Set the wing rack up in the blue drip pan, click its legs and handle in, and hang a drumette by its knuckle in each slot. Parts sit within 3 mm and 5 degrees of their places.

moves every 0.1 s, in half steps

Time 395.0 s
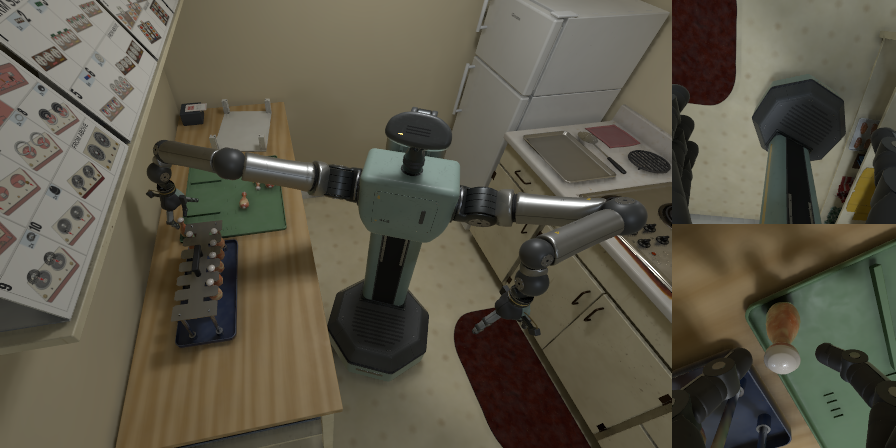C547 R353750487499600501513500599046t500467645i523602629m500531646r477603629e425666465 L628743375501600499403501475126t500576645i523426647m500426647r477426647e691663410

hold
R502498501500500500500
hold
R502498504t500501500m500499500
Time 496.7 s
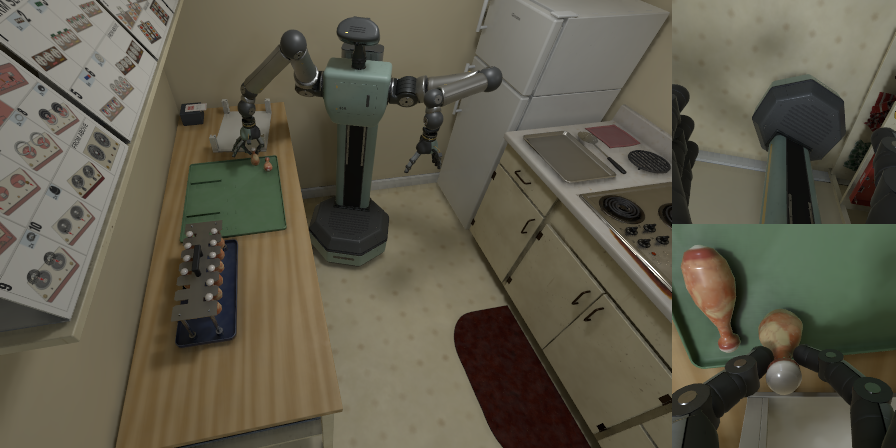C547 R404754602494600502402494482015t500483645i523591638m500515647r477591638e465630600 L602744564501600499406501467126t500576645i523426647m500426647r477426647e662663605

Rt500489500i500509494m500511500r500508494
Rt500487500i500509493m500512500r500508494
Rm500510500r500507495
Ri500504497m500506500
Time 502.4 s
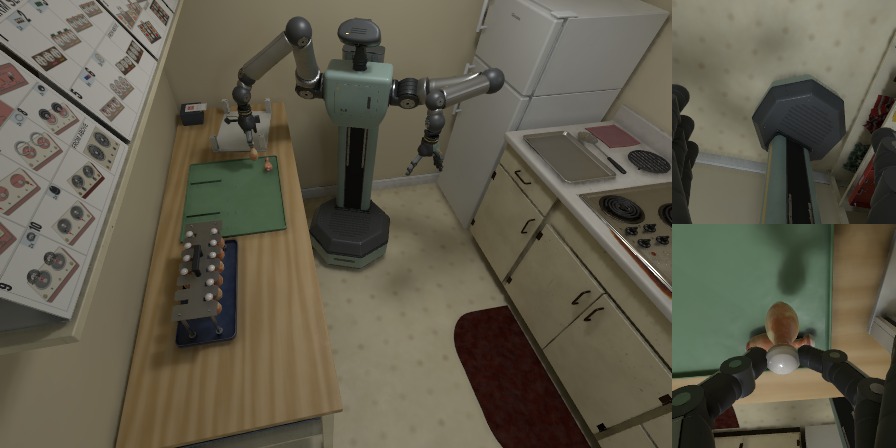C547 R405738598498600499482500598019t500480644i523587642m500516646r477589640e470622606 L603744559501600499406501467126t500576645i523426647m500426647r477426647e663663599

B527511500
B530512501
B534514501
B538516500
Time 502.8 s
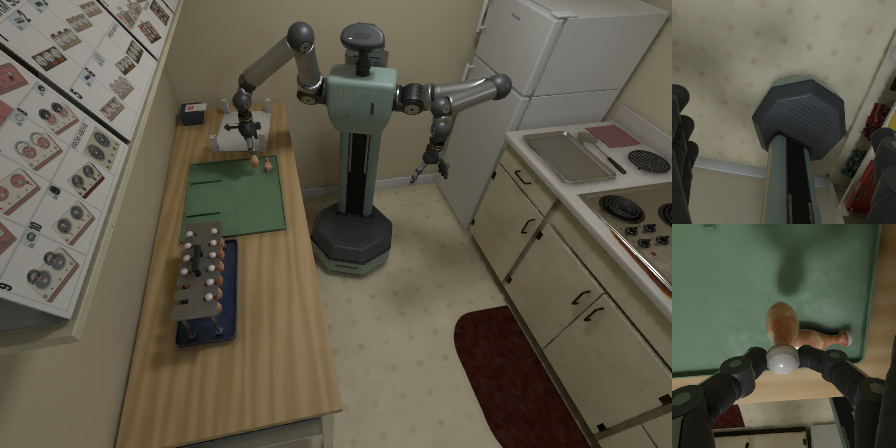C547 R408738584498600499482500598019t500480644i523587642m500516646r477589640e473622592 L606744545501600499406501467126t500576645i523426647m500426647r477426647e666663585

B542517500
B546518500
B549519500
B552521500
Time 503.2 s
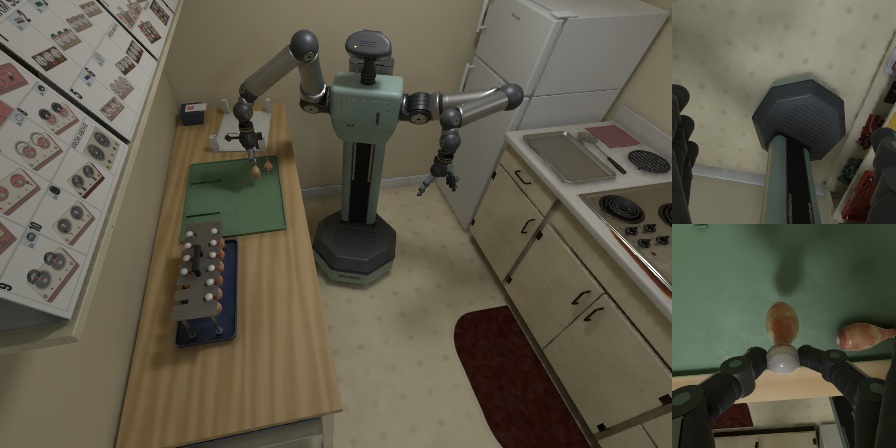C547 R413738563498600499482500598019t500480644i523587642m500516646r477589640e477622571 L611744524501600499406501467126t500576645i523426647m500426647r477426647e670663565

B555523501
B557523501
B559523501
B561525500
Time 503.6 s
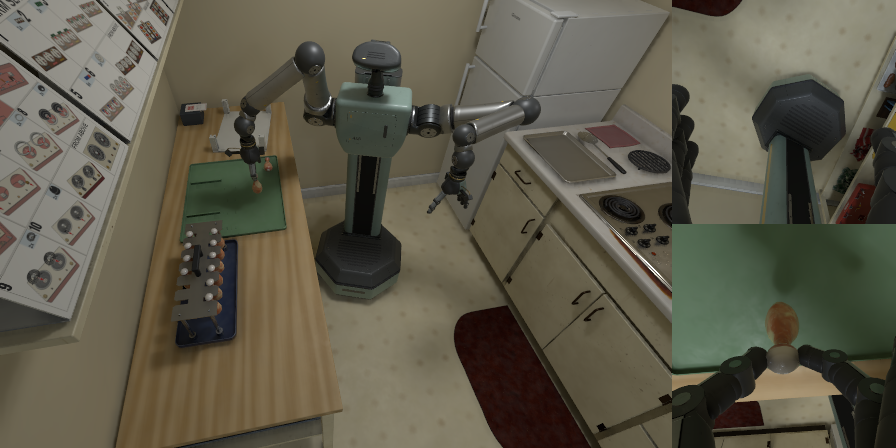C547 R419738537498600499482500598019t500480644i523587641m500516646r477589640e483622545 L617744499501600499406500467126t500576645i523426647m500426647r477426647e676663539

B564526500
B565526500
B565526501
B566527501
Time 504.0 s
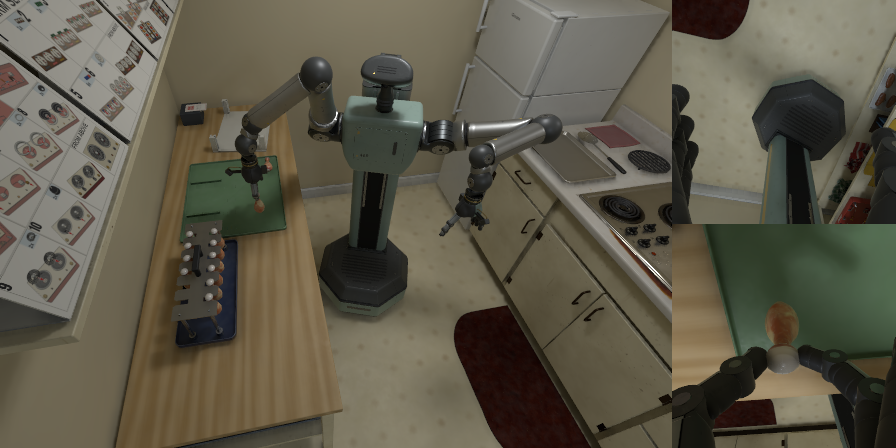C547 R425738507498600500482500598019t500480644i523587641m500516646r477589640e490622516 L624744469501600500406501467126t500576645i523426647m500426647r477426647e683663510

B567527501
B567527500
B565526500
B566526500
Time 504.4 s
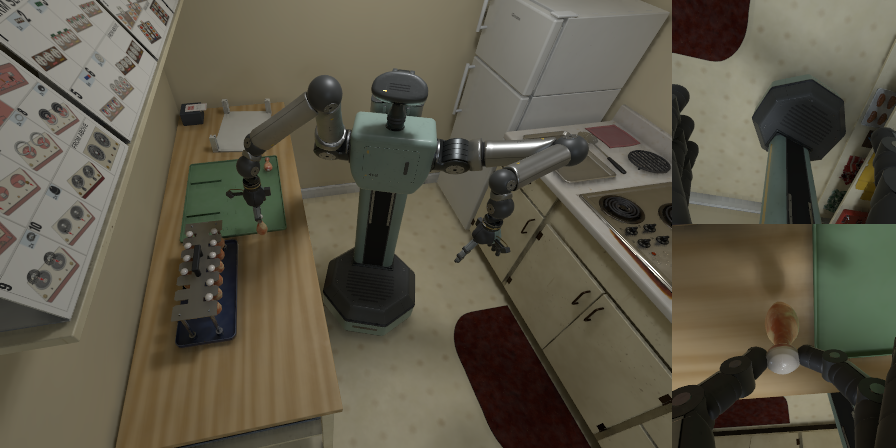C547 R432738477498600499482500598019t500480644i523587641m500516646r477589640e497622485 L631744439501600500406501467126t500576645i523426647m500426647r477426647e690663480

B565526501
B563526501
B562525501
B561524500
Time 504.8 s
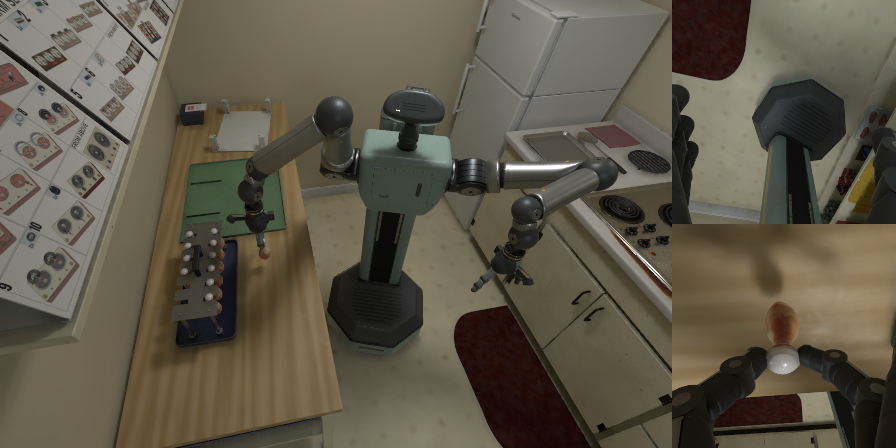C547 R439738447498600499482500598019t500480644i523587641m500516646r477589640e504622456 L638744410501600499406501466126t500576645i523426647m500426647r477426647e697663450

B557523500
B556523500
B554522501
B550520501
